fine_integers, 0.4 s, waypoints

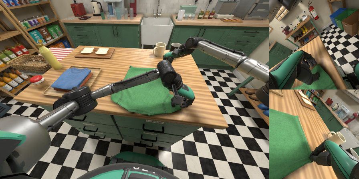R 678 -120 931, 0 0 -100, 75 66 0, 0, tips 17 45 125, 23 54 127, 8 49 126, -13 47 122, -28 49 109. L 384 -159 924, 0 -1 -100, -14 99 -1, 29, tips 15 -25 124, 21 -69 126, 4 -69 125, -12 -70 122, -28 -73 109. Base. Head 9 43. Camera 129 12 1308, 64 11 -76, 15 -99 -2
67753,-11956,93150,-12984,-28572,-6,0,1727,4522,12486,2267,5365,12667,751,4880,12582,-1271,4680,12173,-2754,4876,10873,38426,-15920,92435,2217,-31333,132,2918,1516,-2510,12391,2072,-6913,12589,413,-6943,12495,-1223,-7013,12174,-2760,-7275,10900,0,0,0,1502,7503

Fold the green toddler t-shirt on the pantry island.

67752,-11966,93153,-12994,-28569,-1,0,1908,7982,10654,1864,2917,11523,486,3791,11948,-1270,4730,12170,-2750,4876,10872,38358,-15934,92198,2215,-31367,70,2125,1513,-2932,12405,2072,-6356,12466,430,-6558,12497,-1223,-6513,12173,-2760,-6775,10900,-14,1,0,1501,7495
